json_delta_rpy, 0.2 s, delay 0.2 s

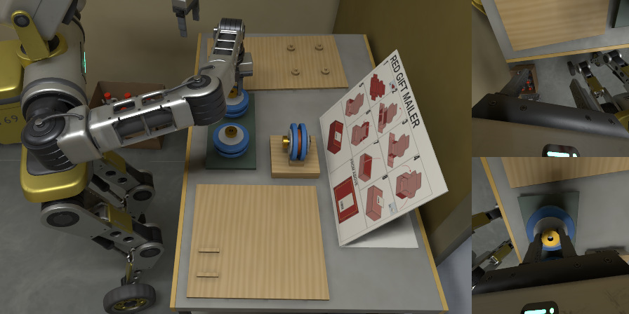R 469 46 91, 0 1 -100, 99 -11 0, 32. L 400 322 141, 0 0 -100, -58 -82 0, 83. Base. Camera 269 -777 909, 15 58 -80, 97 -25 0

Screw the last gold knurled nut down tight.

{"right": {"rotation": {"roll": 0.0, "pitch": 0.0, "yaw": -22.5}, "grip": 0.22}}
